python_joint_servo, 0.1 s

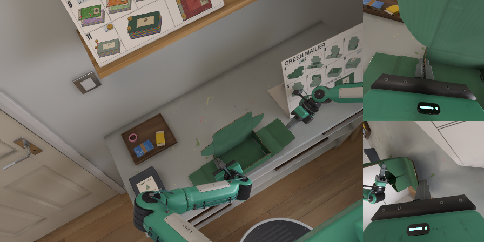R joints 62 60 -97 92 129 -44 -1, 519 -267 44, -2 71 -70, 1 -70 -71, 0. L joints 70 24 -123 110 0 -82 123, 545 85 43, 82 0 -57, 3 -100 4, 2. Torso joints 732. Base. Camera 181 282 1186, 48 -12 -87, -47 -87 -14
right.servo_j([1.074, 1.051, -1.695, 1.598, 2.245, -0.774, -0.015])
right.gripper.move(0.000)
left.servo_j([1.220, 0.424, -2.152, 1.914, -0.007, -1.426, 2.153])
left.gripper.move(0.002)
torso.move(0.732)
base.move(0.000, 0.000, 0.000)

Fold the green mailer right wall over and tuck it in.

right.servo_j([1.143, 1.070, -1.714, 1.685, 2.189, -0.756, 0.103])
right.gripper.move(0.012)
left.servo_j([1.232, 0.398, -2.167, 1.891, 0.038, -1.432, 2.130])
left.gripper.move(0.000)
torso.move(0.731)
base.move(0.000, 0.000, 0.001)
